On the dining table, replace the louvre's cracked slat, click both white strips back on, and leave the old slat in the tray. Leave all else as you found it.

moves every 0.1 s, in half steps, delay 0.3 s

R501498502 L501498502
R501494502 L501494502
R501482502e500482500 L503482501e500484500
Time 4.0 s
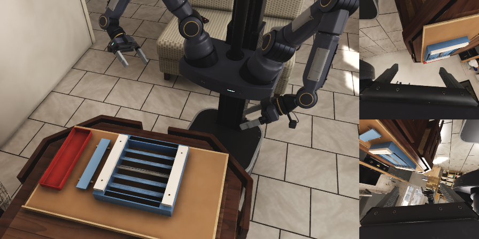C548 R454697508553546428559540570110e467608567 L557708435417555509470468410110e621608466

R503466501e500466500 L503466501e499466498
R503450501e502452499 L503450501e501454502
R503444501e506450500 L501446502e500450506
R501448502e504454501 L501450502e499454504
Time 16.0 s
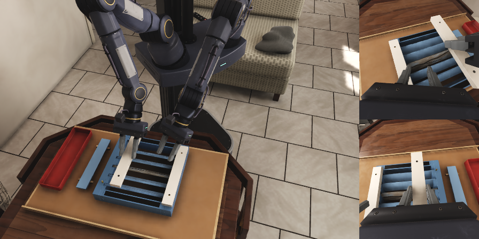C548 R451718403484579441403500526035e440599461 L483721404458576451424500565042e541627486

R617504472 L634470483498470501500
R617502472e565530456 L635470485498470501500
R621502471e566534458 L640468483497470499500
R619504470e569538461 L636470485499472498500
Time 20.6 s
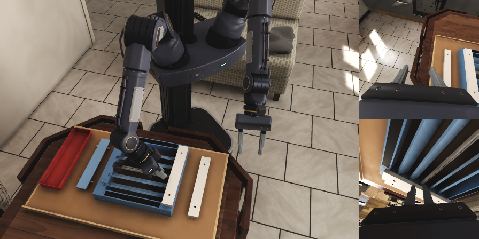C548 R482728390545589502462516591018e472615437 L556705394492575434401500513055e566609491

R458506512550528534500 L363534509500508500500
R458506512548528536500 L362534510498508501500
R460504512546528535500 L368532510497508499500
R466502512541526534500 L376530509500508500500
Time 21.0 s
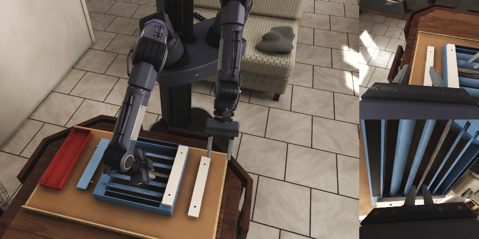C548 R471730393531589535484469594018e477629431 L527713395488575435402500519055e546614490

R474502509533520527500 L401524509500506500500
R482500508522514520500 L434516506498504501500
L468506505
R499498504503502503500
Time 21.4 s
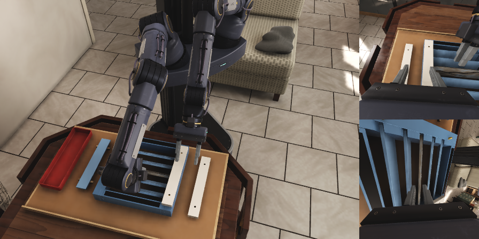C548 R463732394518580557512441579018e476646427 L500720396484574435403500524055e525625493

hold
hold
R504508511 L497512492
R505518521 L497526484
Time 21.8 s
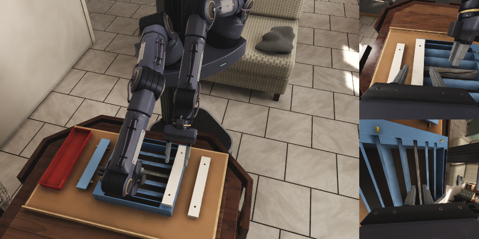C548 R461732395516577562520436574018e474654427 L494722397483574435403500525055e519630496

R506524523 L497538480
R506524523 L496538482
R507520521 L496536489
R507516519497500499482 L499528496500502500460
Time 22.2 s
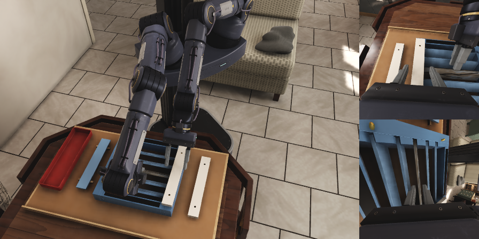C548 R462735397516577562520436574018e475653427 L493726394483574435403500525055e518634494

R502510512 L503514501500502500460
R503504508500500500500 L503506503500500500460
L501498502
hold
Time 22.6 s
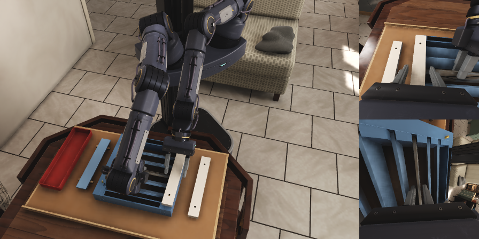C548 R463739401516577561519436575018e477652427 L493733392483574435403500526055e519642492

L501496502500500500460
L499498503500500500490
L499498503500500500490
L501498502500500500490
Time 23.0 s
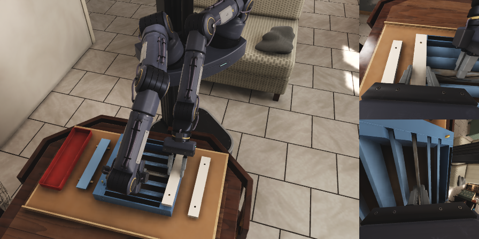C548 R463739401516577562520436574006e478652427 L493733392483574435403500525035e519643492

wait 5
R499502503 L501496502
R499506503 L501492502
L499486503
L499478503
L501476504
L501474502
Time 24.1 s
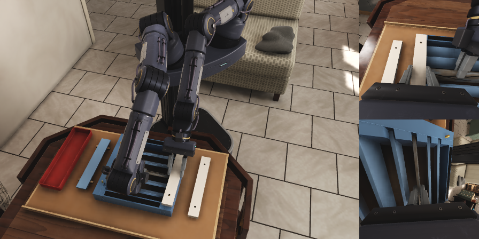C548 R463739401516576562519436574006e477653427 L493733392483574435403500525035e519643492

R499502503 L501470504
R499498503 L501464504
L501474502
L501488502
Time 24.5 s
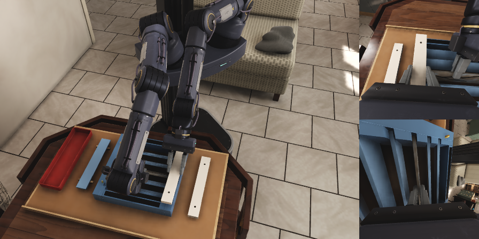C548 R463739401516576562519435574006e477653427 L493728392483574435403500525035e519640492

hold
hold
R498488494 L520490504
R497478486 L544484504
R495472480 L568476502
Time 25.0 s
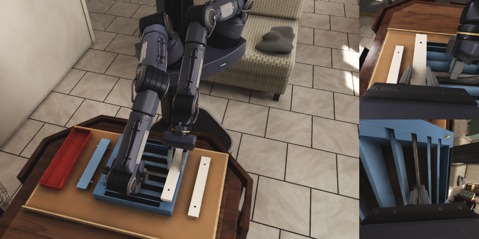C548 R463739401516577562519436574006e477652427 L493724392483574435403500525035e519636493

R495470480 L584472503
R495470480 L588468504
R495468480 L585470502
R495460487 L573474502
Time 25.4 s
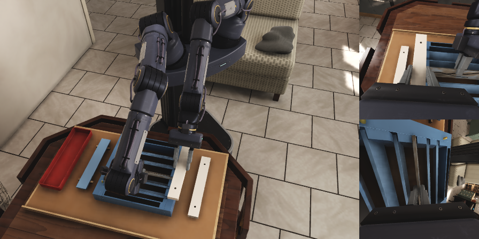C548 R462736398516577562519436574006e476653427 L500722392483574435403500525035e525630491

R494450494500498500500 L556480504502500499500
R479444507500488500500 L531488504
R458448519500476500500
R427468534503458501500e516470503
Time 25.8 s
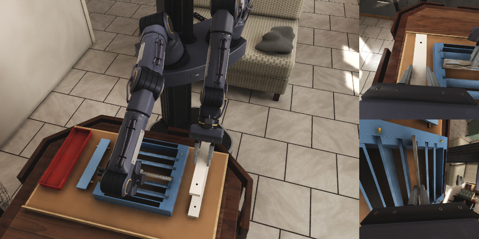C548 R461730394516577562520436574006e473653427 L517716392483574435403500525035e540621489

R403488544503444503500e524476502
R392498548503438503500
R387498545503434503500
R386498544503434503500
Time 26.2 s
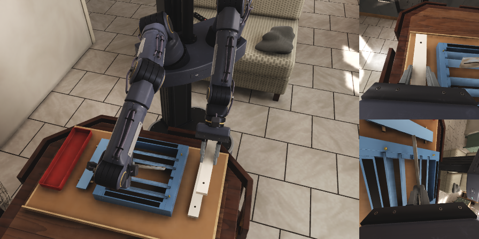C548 R452720397505577564507436576006e475645428 L521715392483575436403500525035e543619488

R386500544503434503500
R386500544503432503500
R387500541504434505500
R390500538503434503500
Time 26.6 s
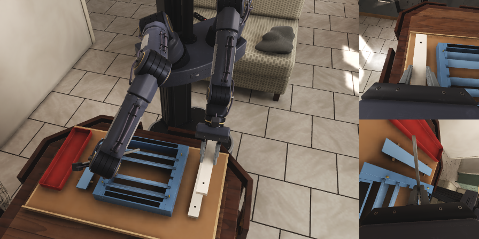C548 R430720406476575561474434571006e479638429 L521715392483575436403500525035e543619488

R390500538503434503500
R394500536503436503500
R402500534503440503500
R424500526501452502500
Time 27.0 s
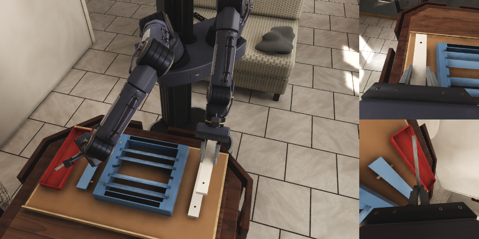C548 R409721413452573548450432553006e481630431 L521715392483575436403500525035e543619488

R446500521501466502500
R474498511500482500500
hold
R501498502
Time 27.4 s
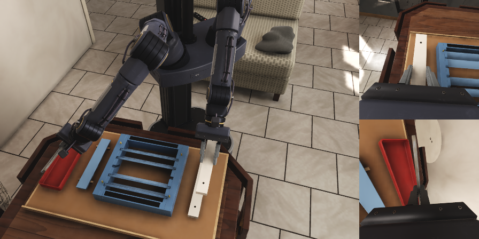C548 R388721419435571526434430526006e477626432 L521715392483575436403500525035e543619488

hold
R501502502
R501522508
R502546512
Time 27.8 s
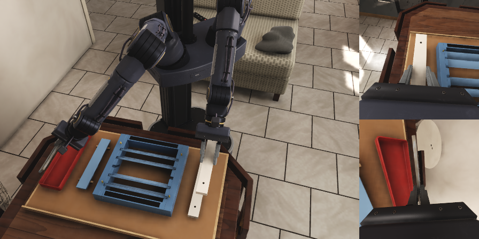C548 R383721421432571518431430518006e475625433 L521715392483575436403500525035e543619488

R502568512498502501500
R503576509
R502560506
R501542504500500500510
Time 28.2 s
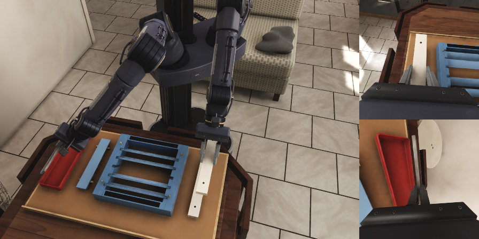C548 R383726422432571518431430518006e475629431 L521715392483575436403500525035e543619488

R501518502
R501508504
hold
hold
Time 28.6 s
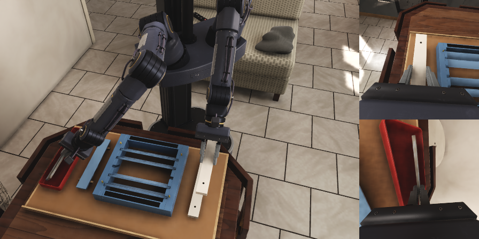C548 R384739423432571518432430519006e475640428 L521715392483575436403500525035e543619488

hold
hold
hold
R510486499
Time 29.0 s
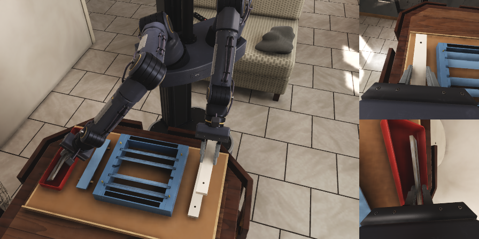C548 R384740423432571518431430519016e475641428 L521715392483575436403500525035e543619488

R520472497
R528456495
R528450495499500498500
R533452493492498490500
R542462492484496478500
